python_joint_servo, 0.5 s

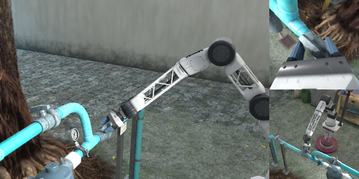R joints -2 33 3 99 -80 -28 35, 1039 126 924, 66 49 -58, 73 -61 31, 65. Camera 339 1530 1742, 33 -88 -34, -93 -37 6
arm.servo_j([-0.038, 0.582, 0.061, 1.729, -1.395, -0.491, 0.609])
arm.gripper.move(0.065)

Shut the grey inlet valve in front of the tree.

arm.servo_j([-0.039, 0.580, 0.063, 1.728, -1.363, -0.479, 0.614])
arm.gripper.move(0.057)
